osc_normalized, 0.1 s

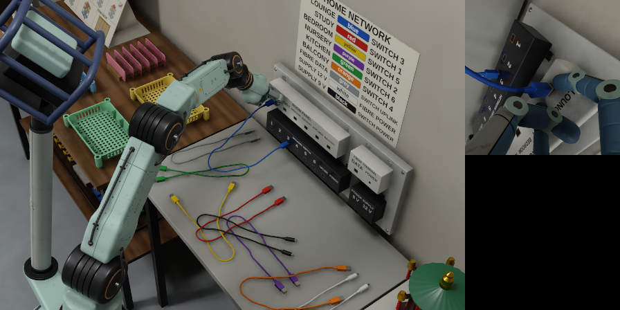R 673 253 229, 63 -1 -77, 77 0 63, 34, tips 0 29 102, 21 9 141, -22 10 142. Base. Camera -269 -919 1465, 40 59 -70, 83 -56 1

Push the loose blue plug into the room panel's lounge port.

[0.000, 0.000, 0.000, 0.000, 0.000, 0.000, 0.39, 0.000, 0.000, 0.000, -0.049, -0.008, -0.006, 0.050, -0.005, -0.004, 0.000, 0.000, 0.000]
